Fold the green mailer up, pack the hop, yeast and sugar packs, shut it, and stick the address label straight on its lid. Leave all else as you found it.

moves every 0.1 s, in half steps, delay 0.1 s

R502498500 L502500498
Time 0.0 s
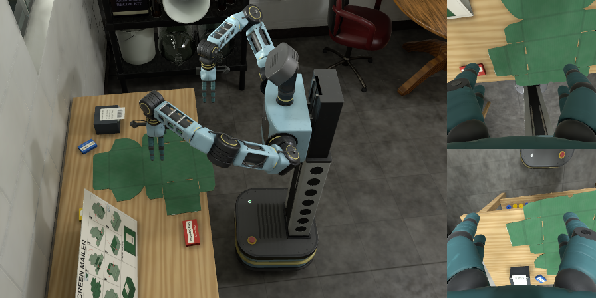C551 R484847619500600500502500400112t519434631i519566631m481566631r481434631e530796681 L439837531500600500498500600112t519566631i519434631m481434631r481566631e502795490

R502496500 L502496498
R502486498e498488498 L502488500e498490502
R502474498e498474498 L504474500e498476502
R502460498e498458498 L504458500e498460502
R502446500e498448498 L504446498e498450502
R502434500e500442498 L502434498e498444506
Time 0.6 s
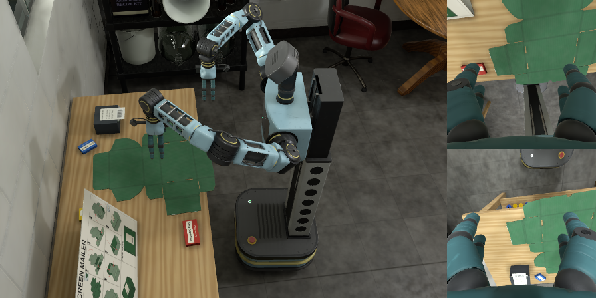C551 R484843619500600500502500400112t519434631i519566631m481566631r481434631e530791681 L439832531500600500498500600112t519566631i519434631m481434631r481566631e502790490

R502430500e500440498 L502432498e498442506
R502436498e498440498 L502436500e498444506
R504440498e498442498 L502440500e498444504
R504442498e498442498 L502442500e498444502
R504442498e498442498 L504442498e498444502
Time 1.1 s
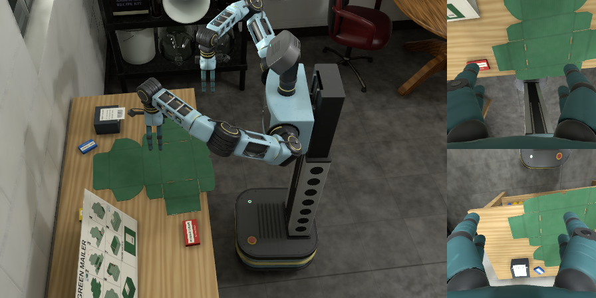C551 R484830619500600500502500400112t519434631i519566631m481566631r481434631e530779680 L439819531500600500498500600112t519566631i519434631m481434631r481566631e502778491

R502444500e498444500 L504444498e498446502
R502444500e498444498 L504444498e498446502
R502444500e498444498 L502444498e498446502
R502444498e498444498 L502444500e498446502
R502442498e498444498 L502442500e498446502
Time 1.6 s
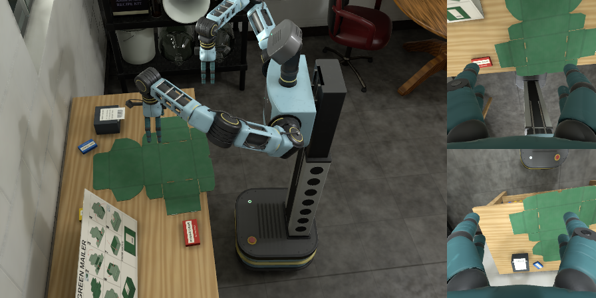C551 R484818619500600500502500400112t519434631i519566631m481566631r481434631e530768680 L439808531500600500498500600112t519566631i519434631m481434631r481566631e502767490

R502442498e498444498 L504442500e498446502
R504444500e498444500 L504444498e498446502
R504444500e498444500 L504444498e498446502
R504446500e498444500 L502446498e498446502
R502452498e496446500 L502452498e498448500
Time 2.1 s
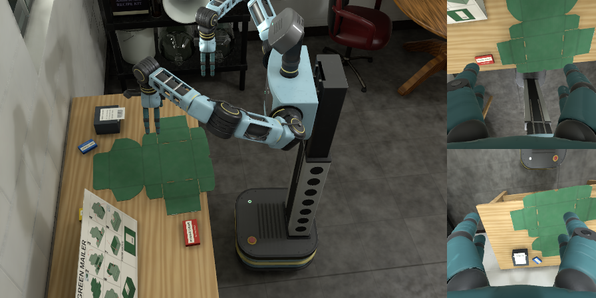C551 R484807619500600500502500400112t519434631i519566631m481566631r481434631e530757680 L439797531500600500498500600112t519566631i519434631m481434631r481566631e502756490

R502464498e496454500 L502464498e498456498
hold
hold
hold
hold
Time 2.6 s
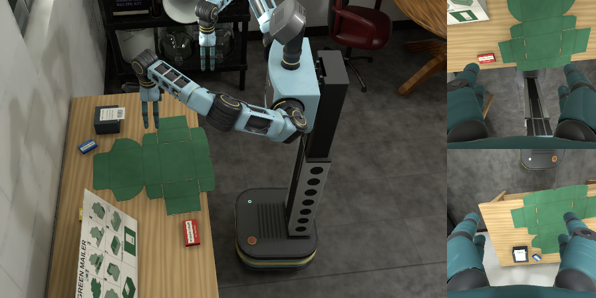C551 R484802619500600500502500400112t519434631i519566631m481566631r481434631e529751681 L439791531500600500498500600112t519566631i519434631m481434631r481566631e502750490

B500499501
B499492509
B497480524
B495469536
B495467538
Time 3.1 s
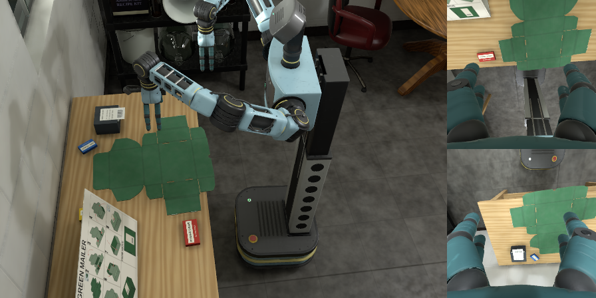C551 R482802619500600501508501400112t519434631i519566631m481566631r481434631e524751685 L442792528500600500492500600112t519566631i519434631m481434631r481566631e508750493

B496475527
L502498502 B498489511
hold
hold
hold
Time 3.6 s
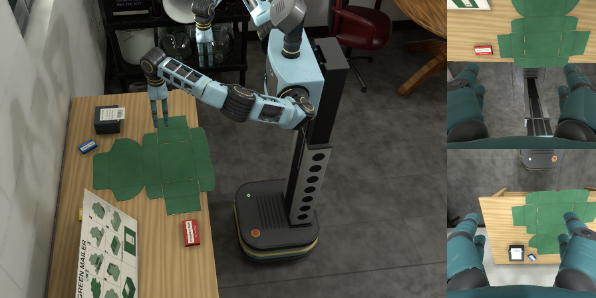C551 R481802622500600500513500401112t519434631i519566631m481566631r481434631e518750688 L445791530500600500487500599112t519566631i519434631m481434631r481566631e513750496

hold
hold
hold
hold
hold
